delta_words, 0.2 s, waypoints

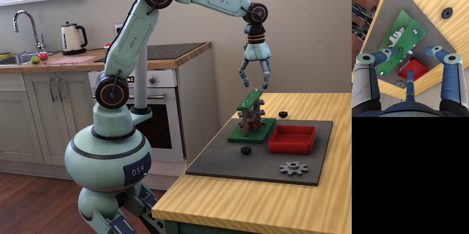R 260 394 1478, 0 100 0, 97 0 -25, 71, tips 0 -44 147, 37 21 147, -38 22 147. Base. Camera 587, -4 31 95, 99 12 0

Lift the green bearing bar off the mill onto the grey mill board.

R left 25 down 11 near 28 cw 8 open 1t500500500i500500500m500500500
